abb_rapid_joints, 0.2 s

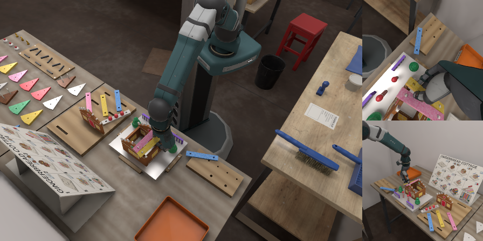R joints 61 45 84 53 -77, 297 -479 121, -59 -14 -79, 76 24 -61, 17, tips 15 29 124, 22 61 126, 4 62 125. Torso joints 632. Base. Camera 766 -730 941, -49 37 -79, 53 85 7
MoveAbsJ [60.5,44.9,84.2,53.1,-76.6], vmax, fine, tool0;
g_MoveTo 17.5;
Set_thumb [15.2,28.7,124.4];
Set_index [21.8,60.6,126.0];
Set_middle [4.4,61.8,124.9];
Set_torso [631.9];
Set_base [0.0,0.0,0.0];

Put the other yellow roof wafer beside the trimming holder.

MoveAbsJ [60.5,43.8,85.6,52.0,-79.3], vmax, fine, tool0;
g_MoveTo 2.6;
Set_thumb [16.4,46.8,119.3];
Set_index [20.7,47.7,121.7];
Set_middle [4.5,57.0,123.4];
Set_base [-0.1,0.0,0.0];
